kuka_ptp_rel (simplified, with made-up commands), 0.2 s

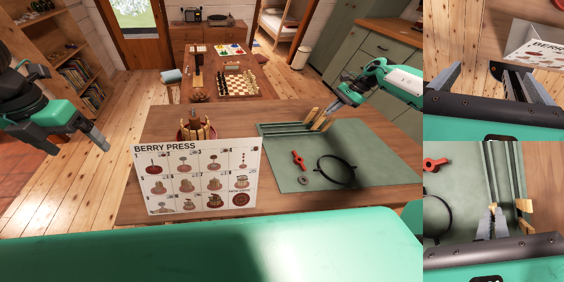R joints 95 66 -104 59 -63 86 -100, 615 -609 165, 0 35 -94, 100 -1 0, 7. L joints 110 72 -80 137 -64 104 -110, 350 297 337, 0 0 -100, 1 -100 0, 110. Torso joints 631. Base. Camera 130 -7 615, 61 -5 -79, -8 -100 0

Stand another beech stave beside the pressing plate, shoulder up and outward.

R: PTP_REL {A1 5.55, A2 0.14, A3 -1.54, A4 2.74, A5 0.01, A6 2.00, A7 5.87}
R: GRIP(0.3)
L: PTP_REL {A1 -0.03, A2 -0.03, A3 -0.03, A4 -0.06, A5 -0.04, A6 0.00, A7 -0.04}
